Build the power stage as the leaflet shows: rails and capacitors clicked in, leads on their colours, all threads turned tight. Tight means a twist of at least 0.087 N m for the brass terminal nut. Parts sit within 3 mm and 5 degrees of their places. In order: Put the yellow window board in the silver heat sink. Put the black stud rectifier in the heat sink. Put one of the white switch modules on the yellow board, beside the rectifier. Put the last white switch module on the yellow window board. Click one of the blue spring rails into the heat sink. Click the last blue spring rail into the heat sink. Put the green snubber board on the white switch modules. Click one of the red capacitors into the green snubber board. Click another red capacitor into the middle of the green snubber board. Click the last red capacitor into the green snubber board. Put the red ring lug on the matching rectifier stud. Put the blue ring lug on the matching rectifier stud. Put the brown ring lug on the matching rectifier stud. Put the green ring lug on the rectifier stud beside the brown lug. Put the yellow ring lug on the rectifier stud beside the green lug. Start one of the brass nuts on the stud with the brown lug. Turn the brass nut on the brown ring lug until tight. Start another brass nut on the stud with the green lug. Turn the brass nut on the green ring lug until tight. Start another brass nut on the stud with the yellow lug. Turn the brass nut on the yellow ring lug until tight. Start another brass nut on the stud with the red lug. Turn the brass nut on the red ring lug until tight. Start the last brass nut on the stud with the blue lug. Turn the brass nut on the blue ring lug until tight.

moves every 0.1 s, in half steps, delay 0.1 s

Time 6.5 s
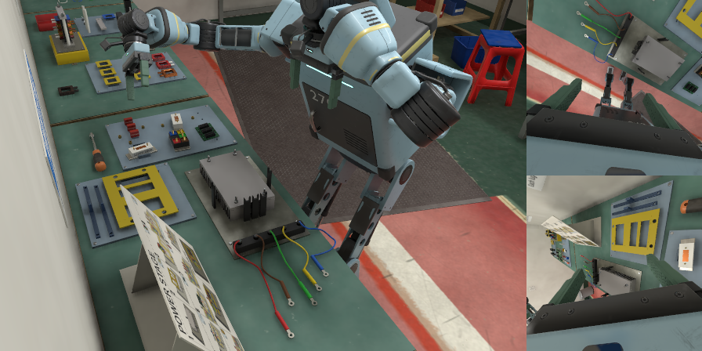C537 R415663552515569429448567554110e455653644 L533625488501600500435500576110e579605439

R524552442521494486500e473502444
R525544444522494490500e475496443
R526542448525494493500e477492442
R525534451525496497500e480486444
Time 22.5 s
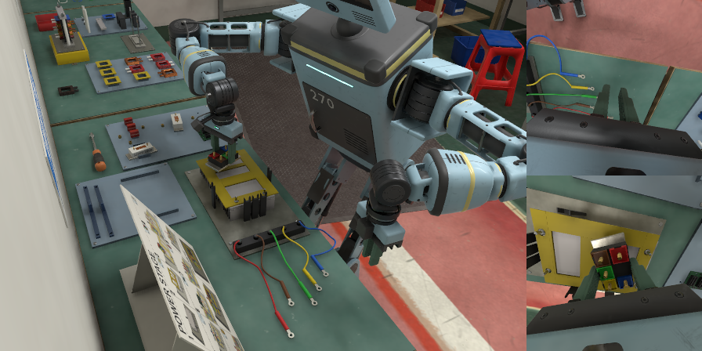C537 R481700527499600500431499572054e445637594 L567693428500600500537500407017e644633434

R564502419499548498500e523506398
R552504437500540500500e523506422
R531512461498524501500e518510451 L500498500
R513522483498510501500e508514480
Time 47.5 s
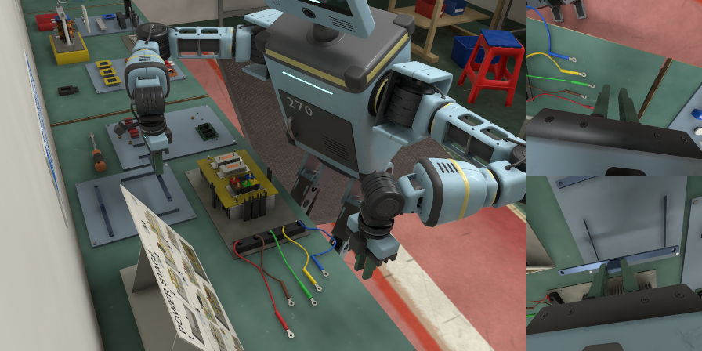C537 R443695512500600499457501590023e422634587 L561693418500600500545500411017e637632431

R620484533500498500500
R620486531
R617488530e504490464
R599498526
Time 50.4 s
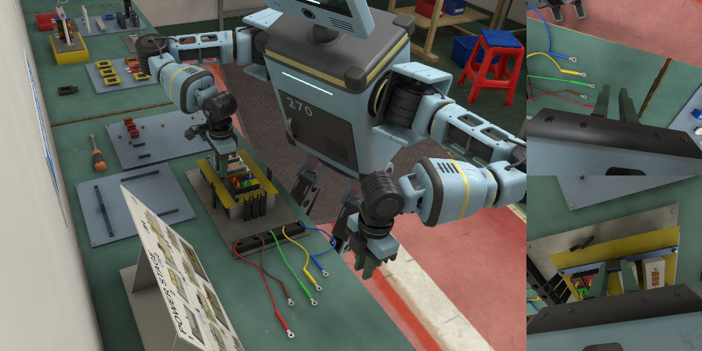C537 R476706521500600499456500590023e424640577 L561693418500600500545500411017e637632431

R500500500500500500500
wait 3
R500500500500500500513
hold
hold
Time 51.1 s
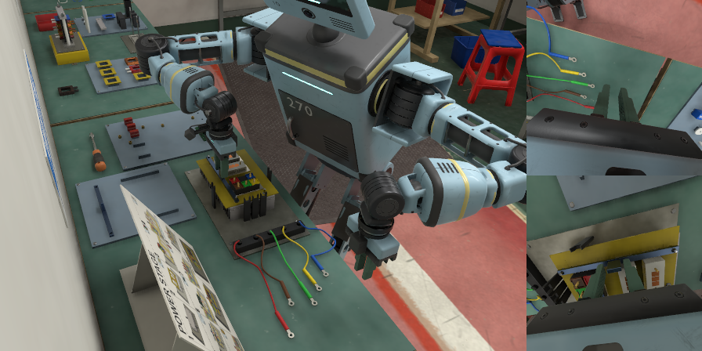C537 R476706521500600499456501590036e424640577 L561693418500600500545500411017e637632431

hold
hold
R500484500
R500464500
R488456496
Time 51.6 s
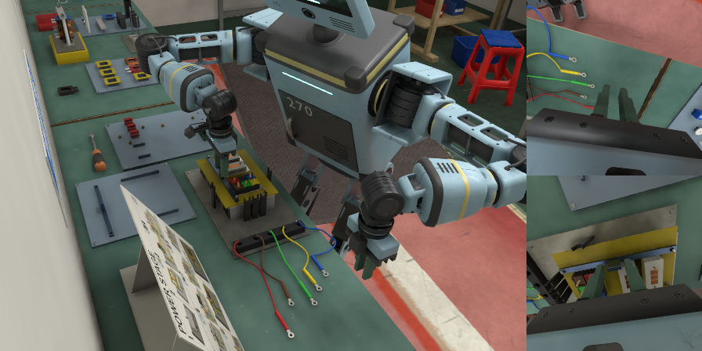C537 R476701521500600499456501590036e423638577 L561693418500600500545500411017e637632431

R471460489
R445480477
R419504465
R402518459e498504518
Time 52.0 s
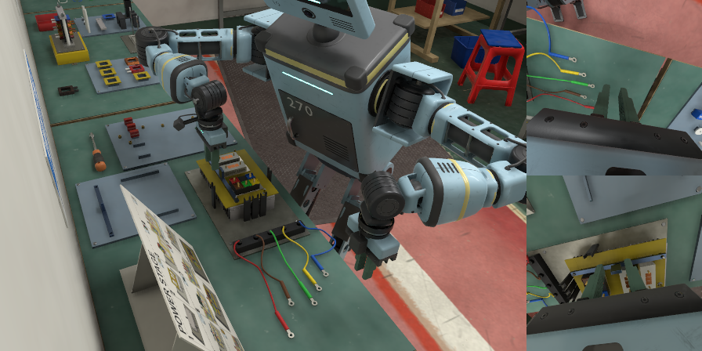C537 R465697516500600500456501590036e423636581 L561693418500600500545500411017e637632431

R397522456e499506509
R394522453e501506496
R392524454e502508487
R393522456501500502500
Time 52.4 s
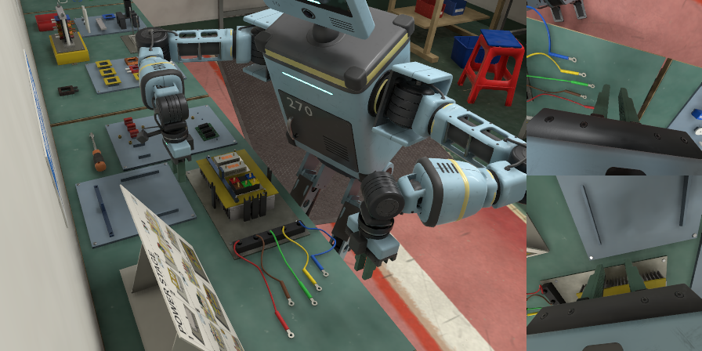C537 R441702506501600500456501590036e423637581 L561693418500600500545500411017e637633431

R393522456
R392522454
R392522454
R399522456e514510444
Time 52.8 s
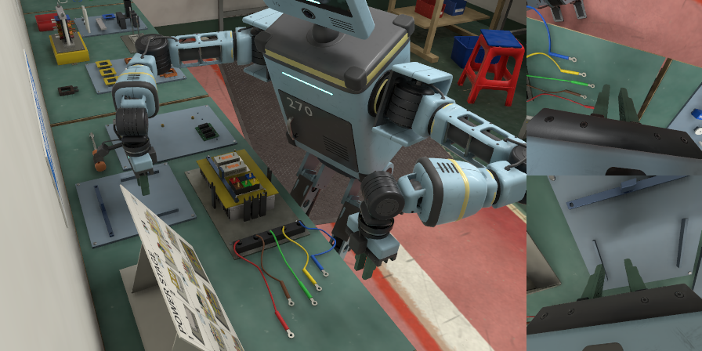C537 R417706497501600500456500590036e424641573 L561693418500600500545500411017e637633431

R407520459
R428514466
R453512476
R476504487
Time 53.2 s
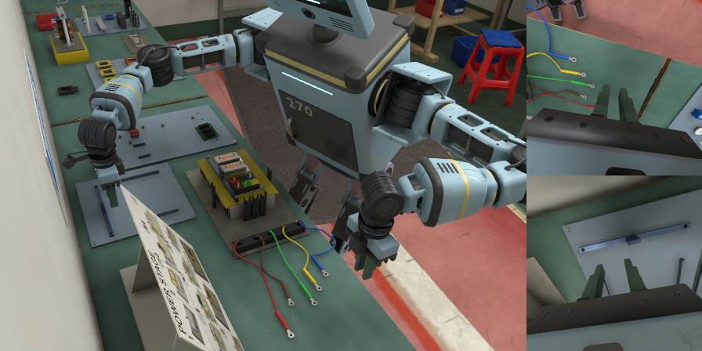C537 R401710490501600500456500590036e428643561 L561693418500600500545500411017e637633431

hold
hold
hold
B497496500
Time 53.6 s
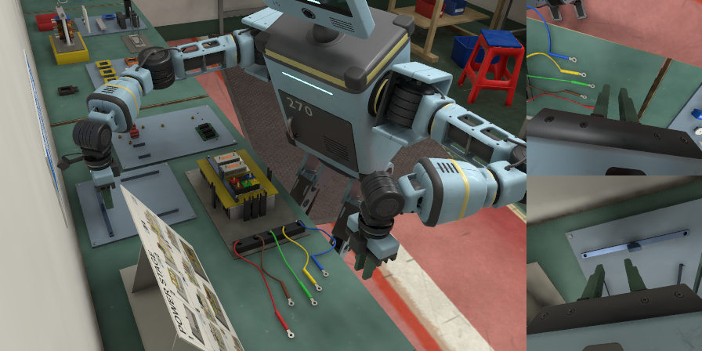C537 R400710490500600500456500590036e428643561 L561693418500600500545500411017e637632431

B493489500
R499500503 B488481500
B486478499
B488481499
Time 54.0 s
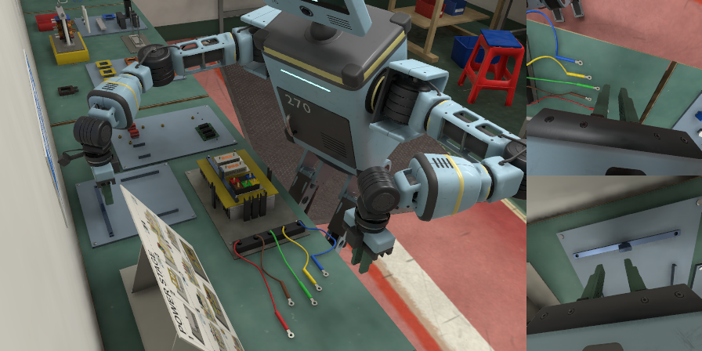C537 R398710498500600500456500590036e426643569 L559693426500600500545500411017e635633439

B493489500
hold
hold
hold
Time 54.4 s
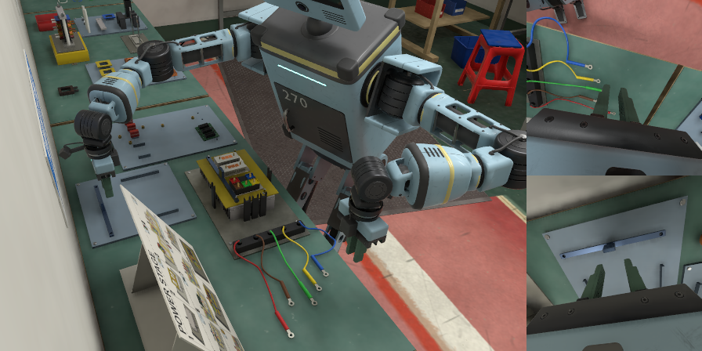C537 R398710501500600500456500590036e426643572 L558693429500600500545500411017e634633442

hold
hold
hold
hold
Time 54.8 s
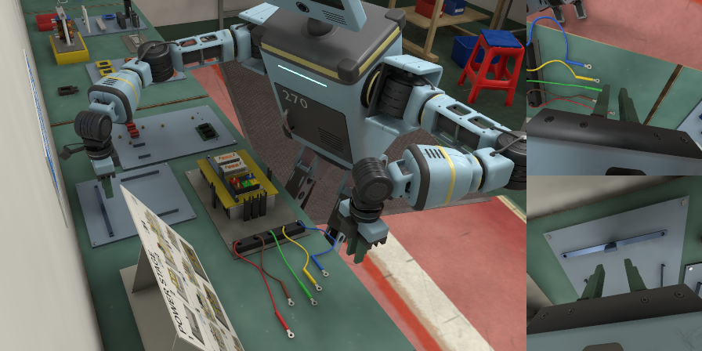C537 R398710501500600500456500590036e426643572 L558693429500600500545500411017e634632442

R487506492
R474514486499500498500
R476524485
R483532489
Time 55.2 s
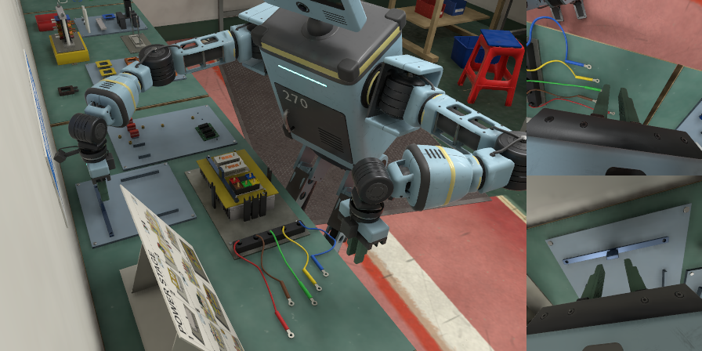C537 R394713499501600500456501590036e428646566 L558693429500600500545500411017e634633442

R492534495
R497530499
R500518500
hold
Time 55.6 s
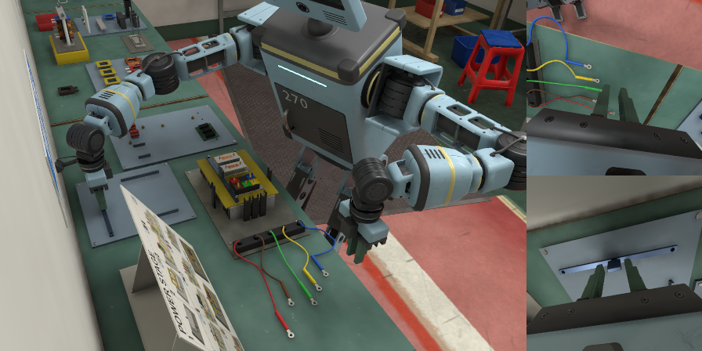C537 R393719498501600500456501590036e430649564 L558693429500600500545500411017e634633442

hold
R500500500
R500500500500500500464
hold
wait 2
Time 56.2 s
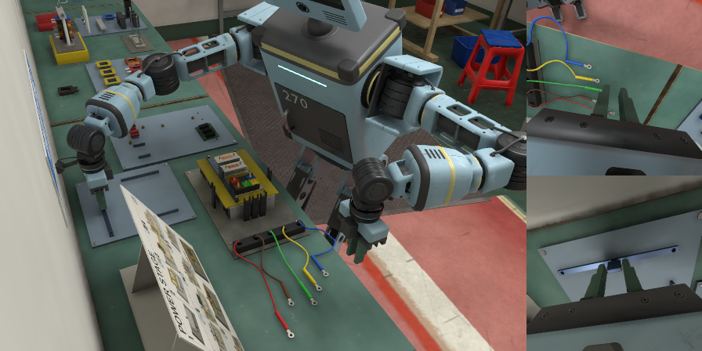C537 R393719498501600500456501590024e430649564 L558693429500600500545500411017e634633442

R500496500
R500480500
R504456501
R519432506
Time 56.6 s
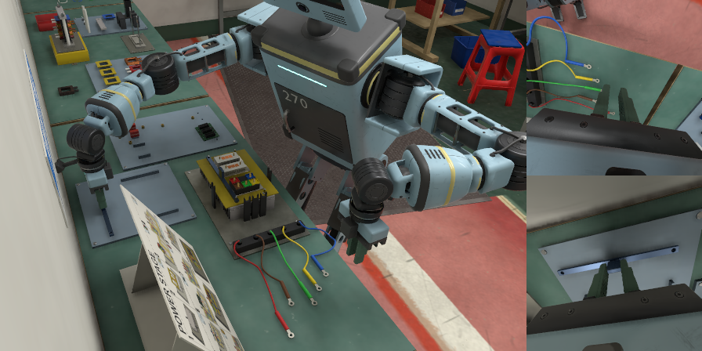C537 R393716498501600500456501590023e429647565 L558693429500600500545500411017e634633442

R541420513e472452546
R565436521e472456557
R582460528
R599476532
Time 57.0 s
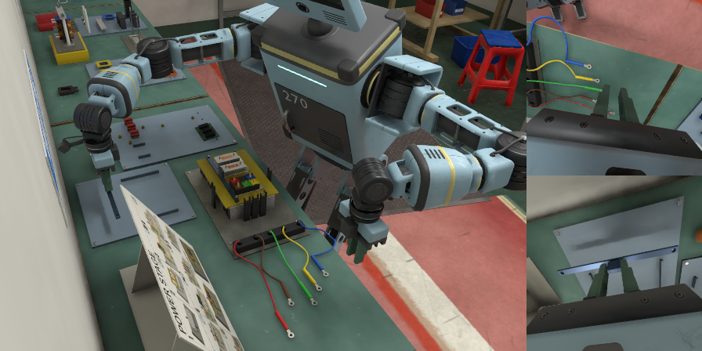C537 R403702501500600499456501590023e423639577 L558693429500600500545500411017e634633442

R613482536
R618486538e491488539
R620486538e494486530
R622488539e496490518
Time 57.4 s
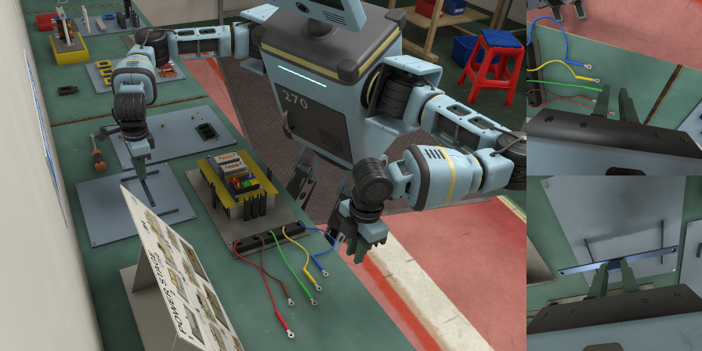C537 R428698509500600499456501590023e421636587 L558693429500600500545500411017e634632442

R621490539e498496507
R620486538e501494497
R622488537e503494486
R622488539e507494472
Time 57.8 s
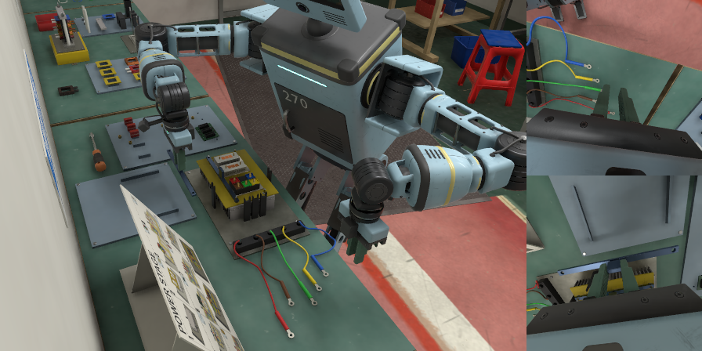C537 R454695517500600499456501590023e421635587 L558693429500600500545500411017e634632442

R621488539e509494461
R622488537e514494446
R620488538e521494435
R603494533500502500500e523496434
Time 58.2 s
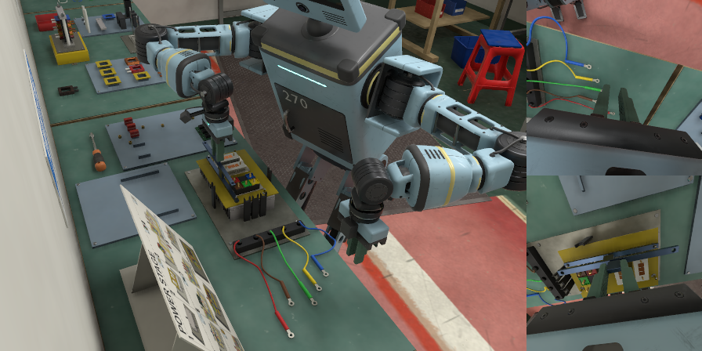C537 R480693526500600500456500590023e424633576 L558693429500600500545500411017e634632442

R583506525
R555522516
R526532508
R510530503
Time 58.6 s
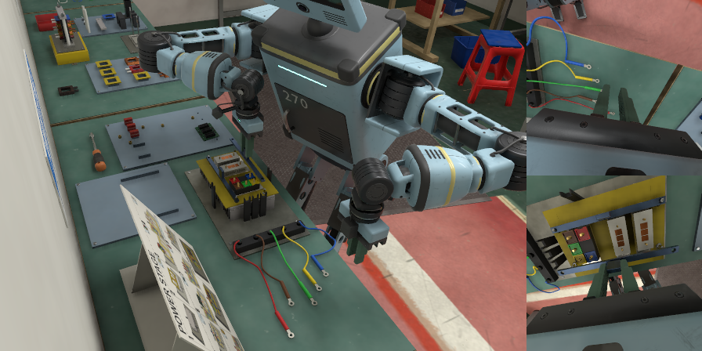C537 R496696530500600500457500590023e428636566 L558693429500600500545500411017e634633442

hold
R500502500
hold
hold
R500504500500498500500
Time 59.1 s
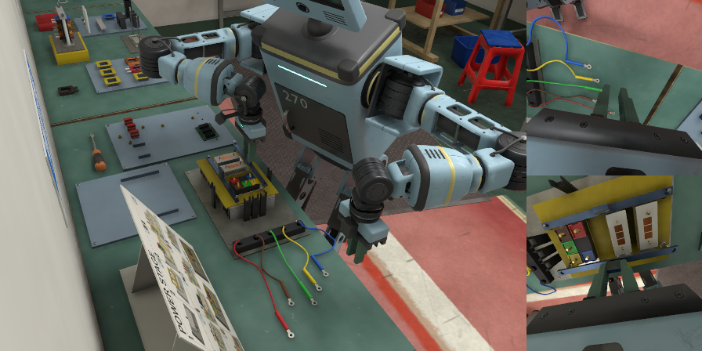C537 R496699531500600500457500590023e428637566 L558693429500600500545500411017e634633442

R500512500
R500518500
R500520500
R500518500
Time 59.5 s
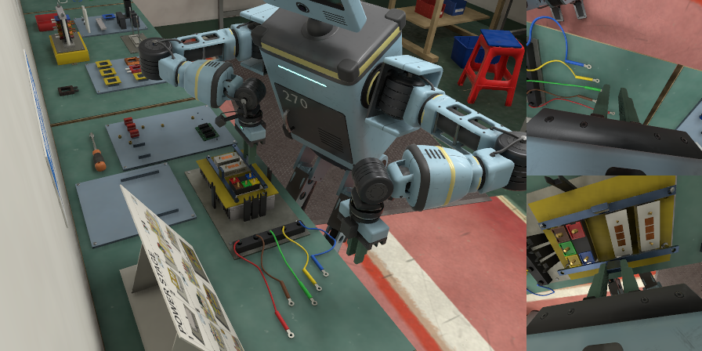C537 R496702531500600500456500590023e428640566 L558693429500600500545500411017e634633442

R500518500
R500518500
R500518500
R500516500
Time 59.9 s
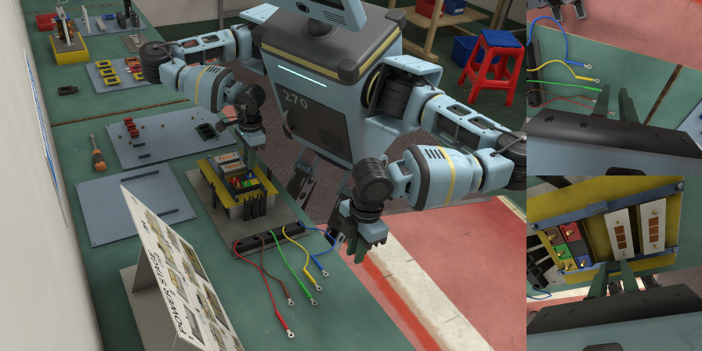C537 R496705531500600500456500590023e428642566 L558693429500600500545500411017e634633442

R500520500
R502520499
R502518499
R502510499
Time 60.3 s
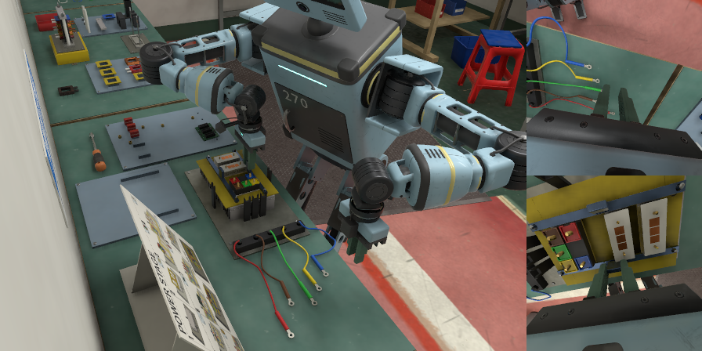C537 R496706531499600499456500590023e428642566 L558693429500600500545500411017e634633442

R502500499
R503494501
hold
hold
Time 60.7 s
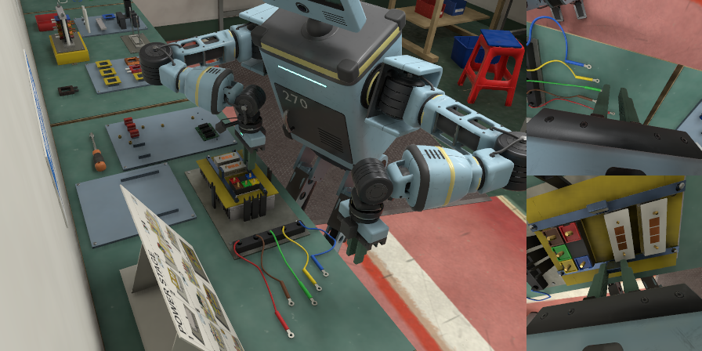C537 R496706531499600499456500590023e428642566 L558693429500600500545500411017e634633442

R500500500500500500500
hold
hold
hold
R501500502500500500513
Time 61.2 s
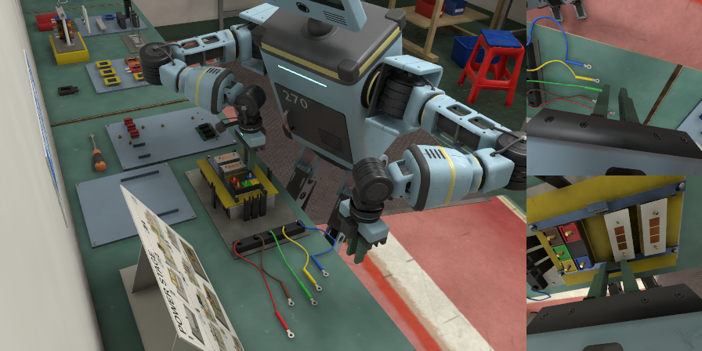C537 R496706531499600499456500590023e428642566 L558693429500600500545500411017e634633442

hold
R500500500
hold
R500498500
R500480500
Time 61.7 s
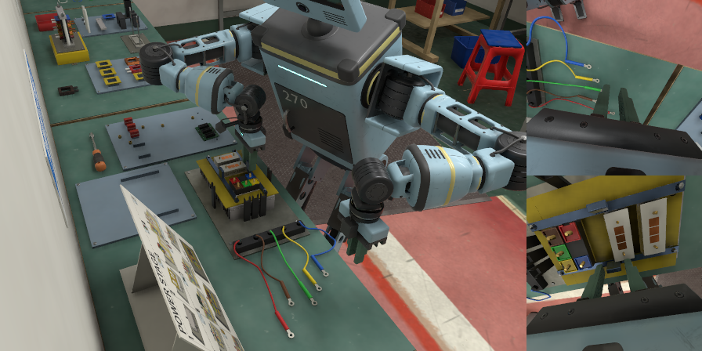C537 R496706531499600499456500590036e428642566 L558693429500600500545500411017e634633442

R498460501501500497500
R485456505
R464464513500498500500
R435486526
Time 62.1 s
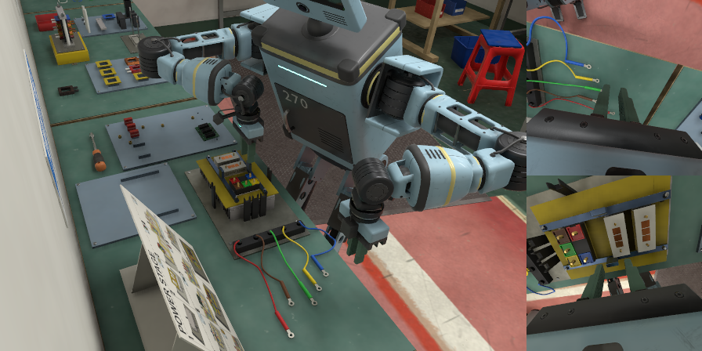C537 R492697532500600500456500590036e426637571 L558693429500600500545500411017e634633442

R409506537500498500500
R395520546
R392522549500496500500e484502638
R394522555501496502500e496496635
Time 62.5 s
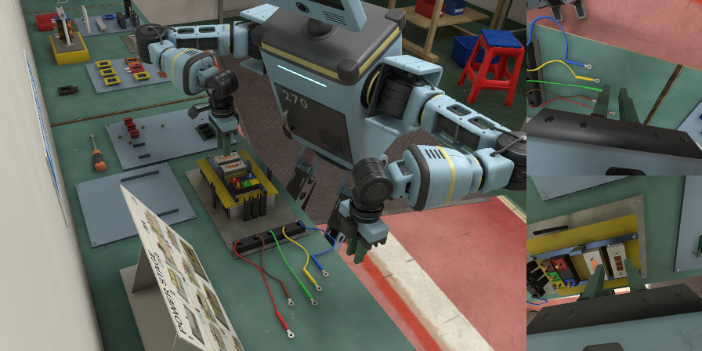C537 R468701543501600499454501589036e420638599 L558693429500600500545500411017e634633442

R397522563501496502500
R408522576
R414522586500496500500
R424522596
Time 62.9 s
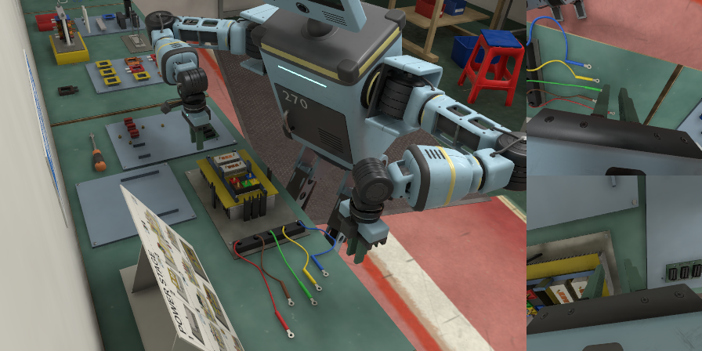C537 R450705558501600499452501588036e424639630 L558693429500600500545500411017e634633442

R432520601501496502500
R442520604
R447520606503498501500
R452518598503496501500
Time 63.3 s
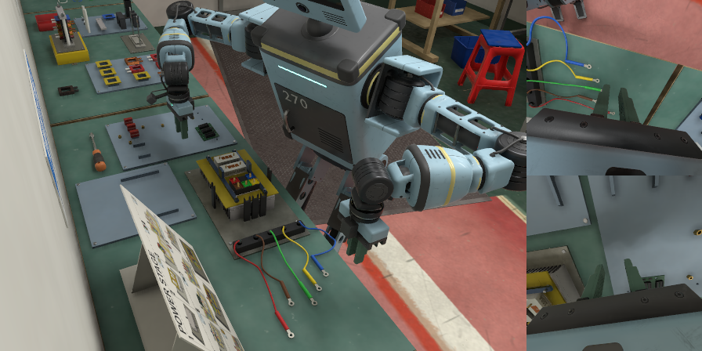C537 R437710581500600500450500587036e439638656 L558693429500600500545500411017e634633442

R458518583
R473522554500498500500e541500538 Le501500502
R487526528
R495516508
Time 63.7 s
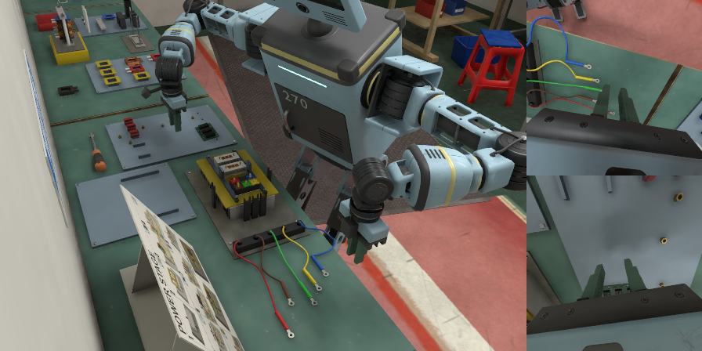C537 R431714594500600500448500586036e448638666 L558693429500600500545500411017e634633442

R499506503
R500500500
hold
hold
B496504497
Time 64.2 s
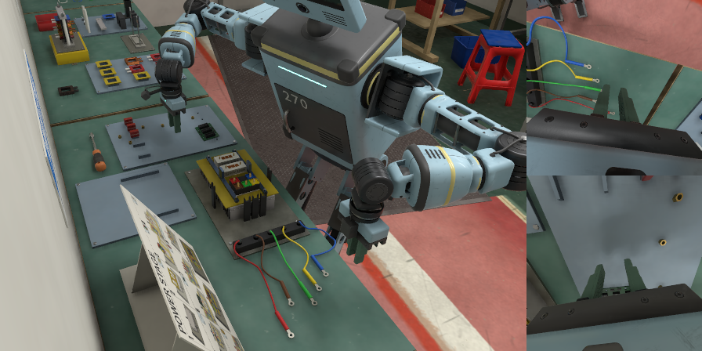C537 R430715594500600500448500586036e448638666 L558693429500600500545500411017e634633442

R500500500 B488512491
B480521485
B474526481
B472528480
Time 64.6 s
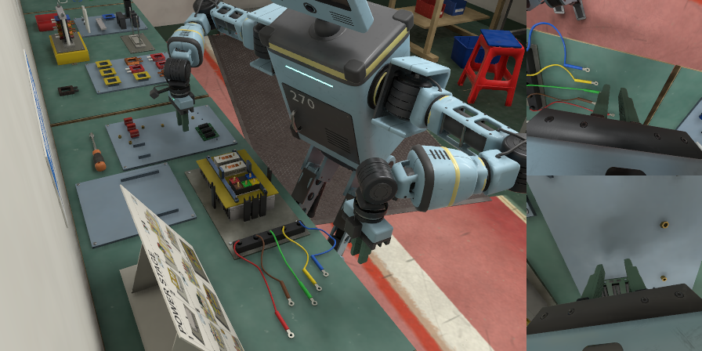C537 R445715600500600500453500588036e463638670 L565693429500600500541500409017e640633439

B474526481
B479521485
B487513490
hold
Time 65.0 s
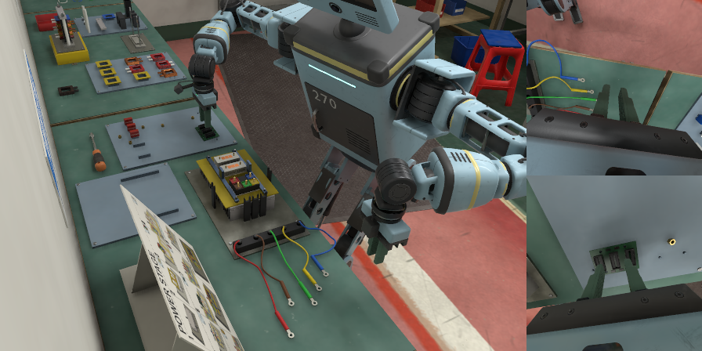C537 R458715605500600500456500590036e482638674 L571693429500600500537500407017e647633435

hold
R494504500500500500540 B500500500
R500500500500500500540
R506496500500500500540
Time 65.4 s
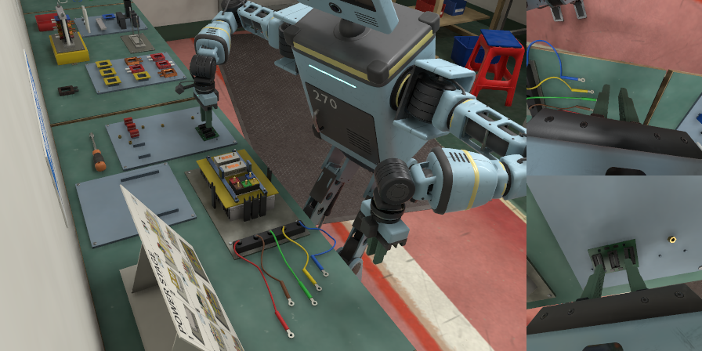C537 R458715605500600500456500590059e482638674 L570693429500600500537500407017e647633435

R502498499500500500540
R496502501500500500527
R498502501
hold
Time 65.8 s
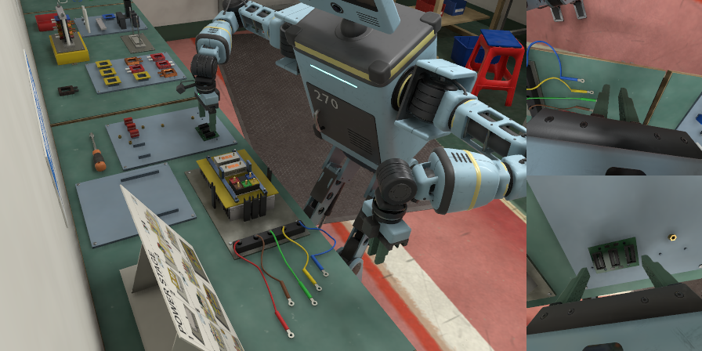C537 R457715605500600500456500590093e482637675 L570693429500600500537500407017e647633435

R497512499504500494500
R491528499508502487500
R489538500507502485500
R492540501505500490500
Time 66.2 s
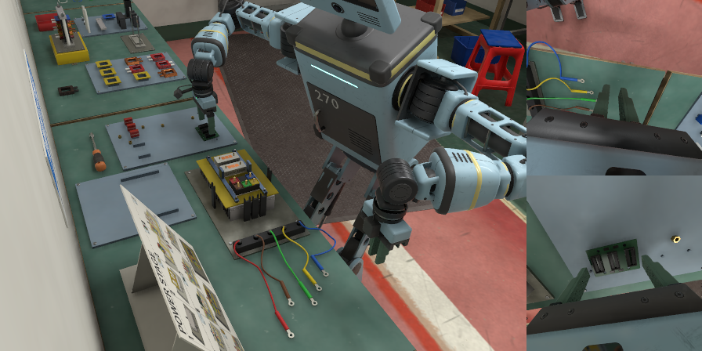C537 R456720605508600504457500590093e477638670 L570693429500600500537500407017e647633435

R498528501
R500510500
R500500500500500500500
hold
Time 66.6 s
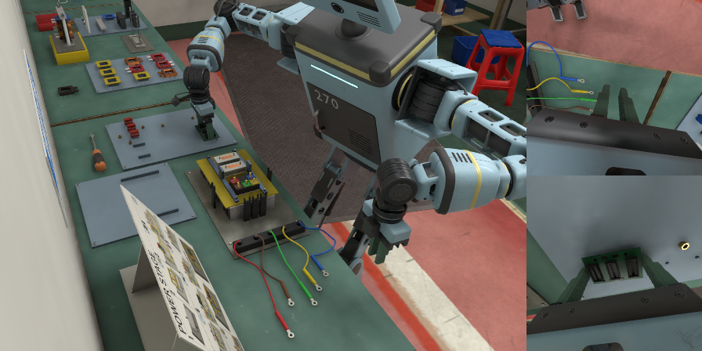C537 R456724605510599505457500590093e475639669 L570693429500600500537500407017e647633435

hold
R500486500
R500470500
R499466498
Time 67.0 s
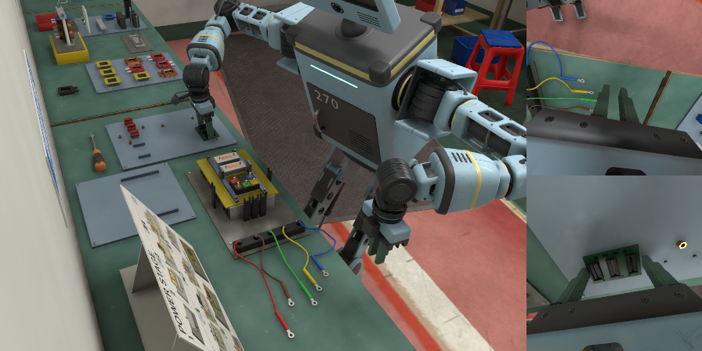C537 R456719605509599505457500590093e476638670 L570693429500600500537500407017e647633435

R500470500
R500482500
R500494500
hold
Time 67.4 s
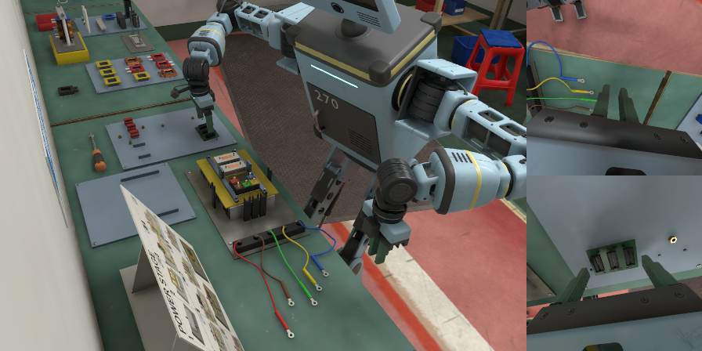C537 R456716605510599505457499590093e477638671 L570693429500600500537500407017e647633435

hold
R502514499
R504528499
R502534499
R500530500
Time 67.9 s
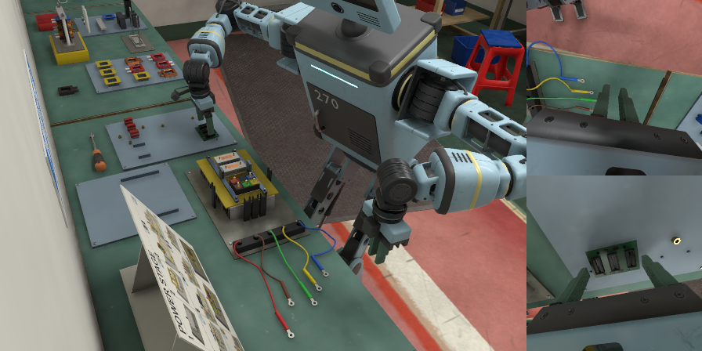C537 R456720604510599505457500590093e475638669 L570693429500600500537500407017e647633435

R501518502
hold
hold
R500500500500500500479
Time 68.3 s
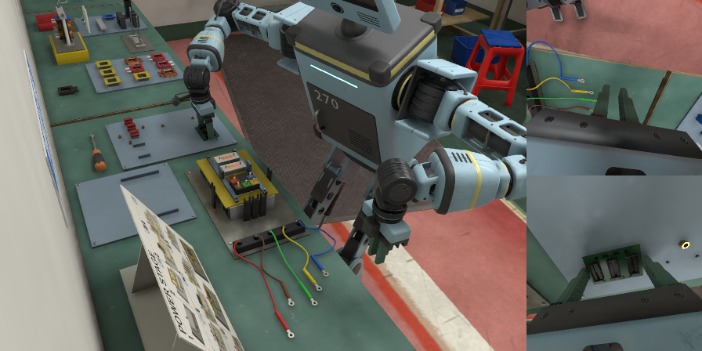C537 R456723605510599505457499590093e475639669 L570693429500600500537500407017e647633435

hold
hold
hold
R502496499
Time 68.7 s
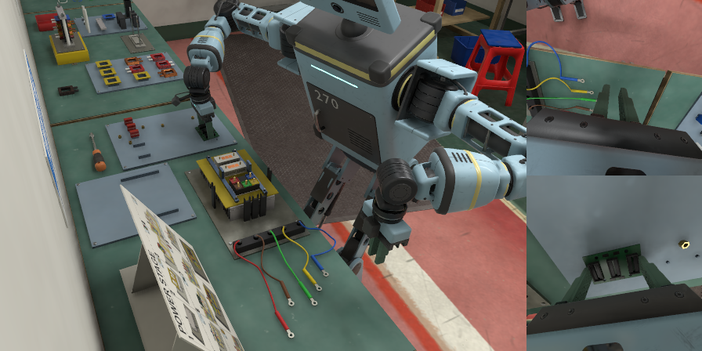C537 R456723605510599505457499590081e475639669 L570693429500600500537500407017e647633435

R501478497
R502456493
R509440471
R519436446499500503500
